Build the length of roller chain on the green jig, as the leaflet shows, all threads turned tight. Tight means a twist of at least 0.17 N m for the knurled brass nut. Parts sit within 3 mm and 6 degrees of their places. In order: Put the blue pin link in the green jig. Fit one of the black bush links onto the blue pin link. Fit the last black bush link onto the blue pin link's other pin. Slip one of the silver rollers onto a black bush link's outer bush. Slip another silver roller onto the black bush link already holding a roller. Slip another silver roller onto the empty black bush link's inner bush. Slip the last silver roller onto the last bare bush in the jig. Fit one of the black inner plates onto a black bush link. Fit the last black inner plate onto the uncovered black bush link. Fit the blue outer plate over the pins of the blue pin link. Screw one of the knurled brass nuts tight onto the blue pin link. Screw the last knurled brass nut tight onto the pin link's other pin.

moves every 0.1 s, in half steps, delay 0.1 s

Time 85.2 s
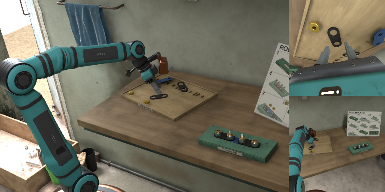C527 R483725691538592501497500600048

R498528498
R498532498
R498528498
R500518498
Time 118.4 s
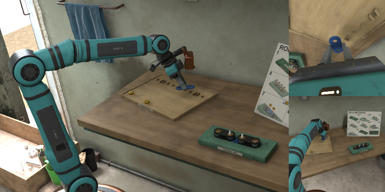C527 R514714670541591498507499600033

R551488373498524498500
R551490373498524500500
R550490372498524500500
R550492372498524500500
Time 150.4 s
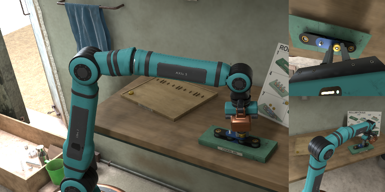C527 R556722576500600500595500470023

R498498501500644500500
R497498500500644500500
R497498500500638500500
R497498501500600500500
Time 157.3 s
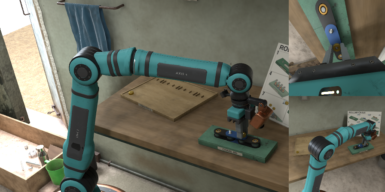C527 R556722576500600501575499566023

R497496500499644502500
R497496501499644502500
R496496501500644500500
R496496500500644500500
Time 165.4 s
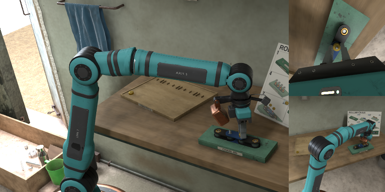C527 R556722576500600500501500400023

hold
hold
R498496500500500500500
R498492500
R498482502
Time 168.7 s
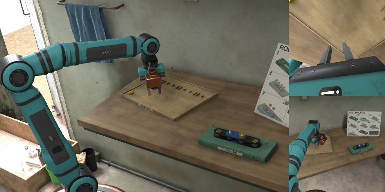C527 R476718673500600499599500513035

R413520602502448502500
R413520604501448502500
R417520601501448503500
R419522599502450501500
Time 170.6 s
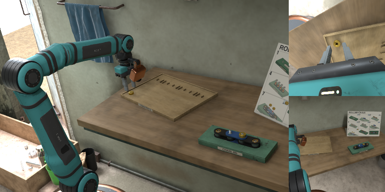C527 R448725707500600500574500567035

hold
R499506499
R499514499
R499526499
R499530499
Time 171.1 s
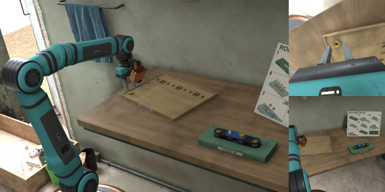C527 R448727707500600500574500567035

R499528499
R499520499
hold
hold
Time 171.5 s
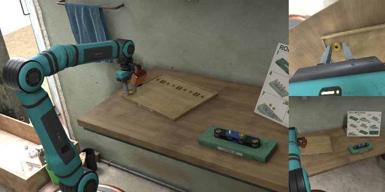C527 R448732707500600500574500567035

hold
R499498499500500500465
hold
hold
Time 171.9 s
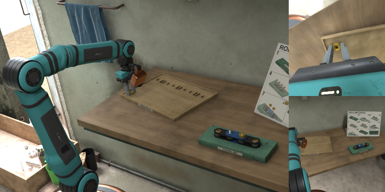C527 R448732707500600500574500567024

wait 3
R499488499
R500478497
R507462490500494500500
R516452477500484500500
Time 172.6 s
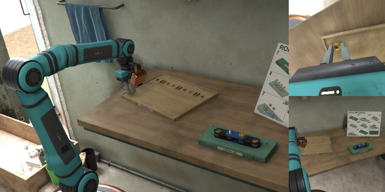C527 R448730707500600500574500567024

R536452455500468500500
R554456430500452500500
R570464411501440499500
R577470398500432497500
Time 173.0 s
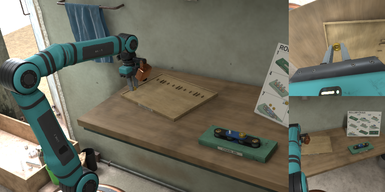C527 R455723699499600500560500580024

R581474394499428498500
R582476391499428498500
R583478392499428498500
R584478391499428498500
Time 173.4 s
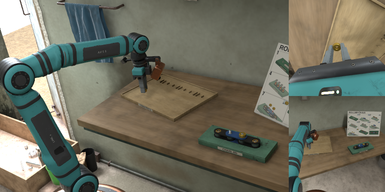C527 R468719682499600501524500597024

R585480392498426498500
R585482392498426498500
R584484391498426498500
R584484390500426498500
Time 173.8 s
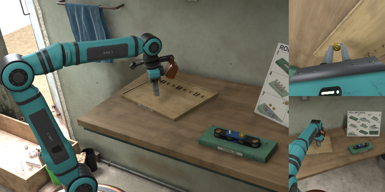C527 R482716665500600500482499598024

R583486390498426500500
R585488390498426499500
R584490391498426499500
R585492390498426499500
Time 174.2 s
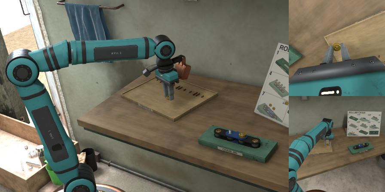C527 R496714647500600500444500583024

R583494390498426499500
R584494390499424499500
R583496391500424500500
R585496391500426500500
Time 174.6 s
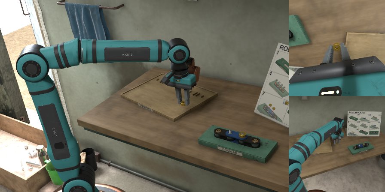C527 R508713632500600500418500557024

R585500391500426500500
R584500393497426499500
R583502393498426499500
R583502392498426498500
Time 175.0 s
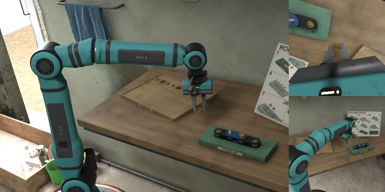C527 R524713612500600501401500512024

R583506392500426500500
R582508395500428500500
R575512402498432500500
R565514413498440500500
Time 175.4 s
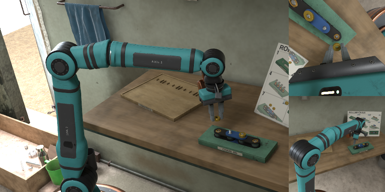C527 R538714594499600501404500471024

R546514438498456499500
R528512462498474499500
R511508483498488499500
hold
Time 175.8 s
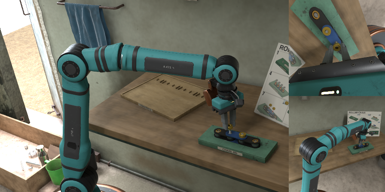C527 R546717584499600500414499449024

hold
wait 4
R496496502
hold
hold
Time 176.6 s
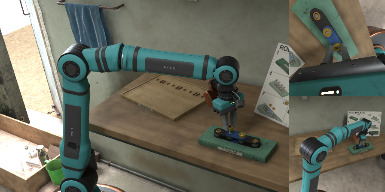C527 R546717584500600500415499448024

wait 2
R498498499
R498500499
R498504499
R497508501
R497510501
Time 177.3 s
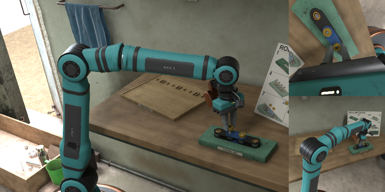C527 R546718584500600500415499448024

R497512501
R497512501
R497514501500506500500
R498510499500544500500
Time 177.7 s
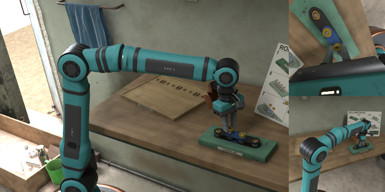C527 R546720584500600500415500448024

R497502501500588500500
R497500501501622498500
R498500499501636498500
R496500499500640498500
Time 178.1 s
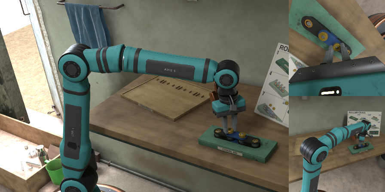C527 R546721584500600500401500483024

R498500498500642500500
R498500498500642500500
R497500499500642500500
R497500500499640498500
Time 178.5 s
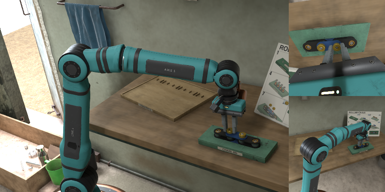C527 R547721584500600500419500559024

R496500499499640499500
R496500500500642500500
R496500499500642500500
R496500499500642502500
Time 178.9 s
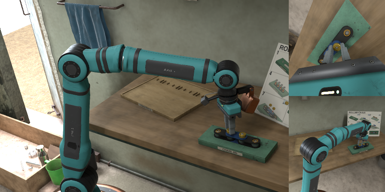C527 R547721584500600500486500599024

R496500500498642502500
R496500499498642501500
R496500500498642501500
R496500501500640500500
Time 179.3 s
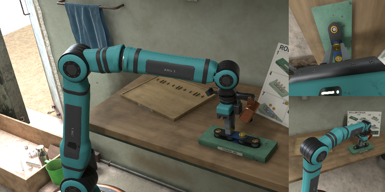C527 R547721584500600500562500578024

R496500499500640500500
R496500500500640500500
R496500501499642502500
R496500500500642502500
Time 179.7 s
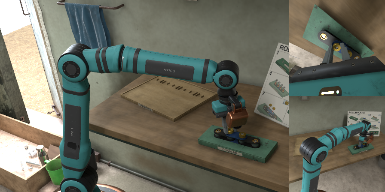C527 R547721584501600500598499520024

R496500500500642502500
R496500501500642500500
R496500500500642500500
R496500501500642500500
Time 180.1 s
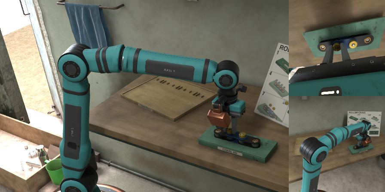C527 R546721584500600500576500435024

R497500500500634500500
R497500501500596500500
R498500501500552500500
hold
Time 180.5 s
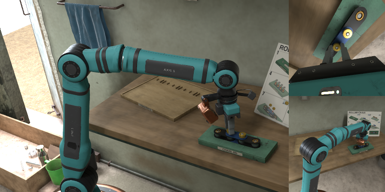C527 R546721584500600500511500401024

hold
R496500500500502500500
hold
hold
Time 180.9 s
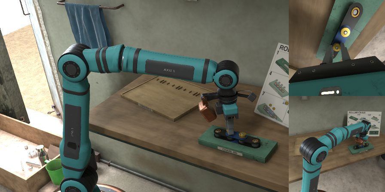C527 R546721584500600500503500400024

hold
R496500500500498500510
R496500500500498500508
hold
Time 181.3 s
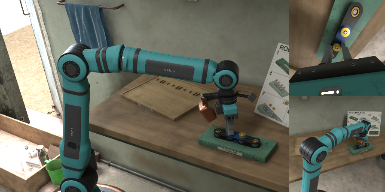C527 R546721584500600500503500400029

R498496500500500500500
R498496500500476500500
R498496500500432500500
R498496500500390500500
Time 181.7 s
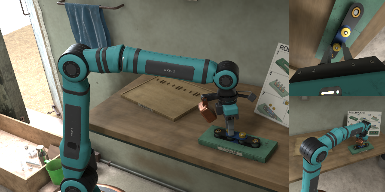C527 R546722584500600500509500400032

R498496502500366500500
R497498501500358500500
R497498501500356500500
R497498500500356500500
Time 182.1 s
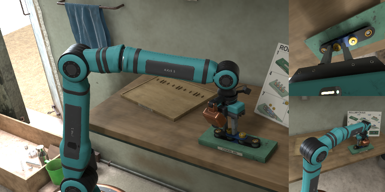C527 R546722584500600500574500432032

R497498500500356500500
R498496501500356500500
R498496500500356500500
R498496500500356500500
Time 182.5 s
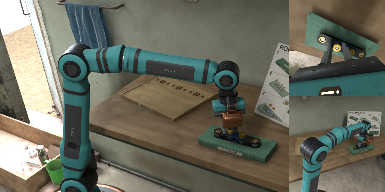C527 R546722584500600500600500498032

R498498500500356498500
R497498501501356498500
R497498501501356498500
R497498500500356500500
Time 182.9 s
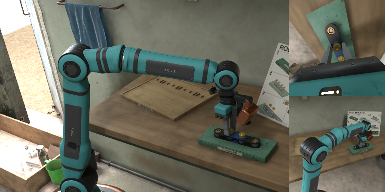C527 R546722584500600500562500579032

R497498499500356500500
R497498499500356500500
R496496501500356500500
R496496500500356500500
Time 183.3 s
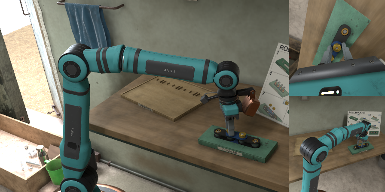C527 R546722584500600500484500599032

R498496501502356501500
R497498501502356501500
R497498500502356501500
R497498500500356500500
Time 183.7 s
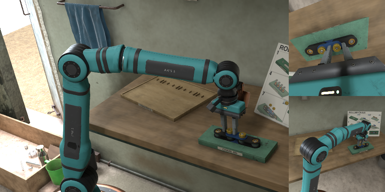C527 R546722584500600500417500556032

R497496499500356500500
R498496501500356500500
R498496500500356500500
R498498500500356500500
